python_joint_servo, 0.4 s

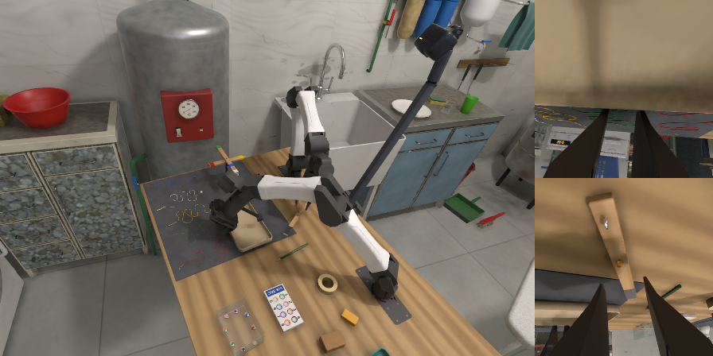R joints 78 -25 142 38 110 35, 142 -90 48, 42 30 -85, -62 79 -3, 39. L joints 49 50 61 37 111 28, 463 -103 17, 59 -15 -79, 26 97 2, 27. Camera 665 566 854, -37 -68 -64, -91 41 8
right.servo_j([1.357, -0.428, 2.475, 0.670, 1.928, 0.607])
right.gripper.move(0.039)
left.servo_j([0.857, 0.875, 1.060, 0.645, 1.932, 0.484])
left.gripper.move(0.027)

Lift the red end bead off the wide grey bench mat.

left.servo_j([0.857, 0.877, 1.067, 0.634, 1.931, 0.484])
left.gripper.move(0.023)
